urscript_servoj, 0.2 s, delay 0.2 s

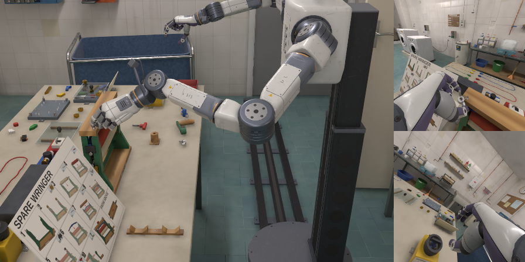R joints 84 89 -93 116 -154 34 -111, 574 -440 333, 49 -4 -87, 87 -8 50, 52, tips 15 13 124, 24 80 125, 7 80 125, -10 40 66, -22 39 59. L joints 48 48 -46 92 18 -60 105, 722 332 280, 59 -33 -74, -60 -79 -13, 24, tips 15 -20 124, 15 -73 125, 6 -45 63, -10 -43 56, -22 -42 51. Torso joints 781. Base. Camera 348 1574 882, 6 -89 -45, -100 -5 -2
servoj([1.4672, 1.5564, -1.6253, 2.0210, -2.6870, 0.5950, -1.9399]) # right
rq_move(118) # right
set_thumb([0.015, 0.013, 0.124]) # right
set_index([0.024, 0.080, 0.125]) # right
set_middle([0.007, 0.080, 0.125]) # right
set_ring([-0.010, 0.040, 0.066]) # right
set_little([-0.022, 0.039, 0.059]) # right
servoj([0.8364, 0.8383, -0.7977, 1.6086, 0.3176, -1.0427, 1.8289]) # left
rq_move(192) # left
set_thumb([0.015, -0.020, 0.124]) # left
set_index([0.015, -0.073, 0.125]) # left
set_middle([0.006, -0.045, 0.063]) # left
set_ring([-0.010, -0.043, 0.056]) # left
set_little([-0.022, -0.042, 0.051]) # left
set_torso([0.781])
set_base([0.000, 0.000, 0.0000])

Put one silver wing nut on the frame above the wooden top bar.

servoj([1.4672, 1.5567, -1.6254, 2.0208, -2.6860, 0.5948, -1.9411]) # right
set_index([0.024, 0.081, 0.125]) # right
set_middle([0.007, 0.081, 0.125]) # right
servoj([0.8365, 0.8145, -0.7436, 1.5729, 0.3652, -1.1193, 1.9151]) # left
rq_move(233) # left
set_thumb([0.017, -0.038, 0.120]) # left
set_index([0.017, -0.056, 0.121]) # left
set_ring([-0.011, -0.042, 0.056]) # left
set_base([0.000, 0.000, 0.0002])
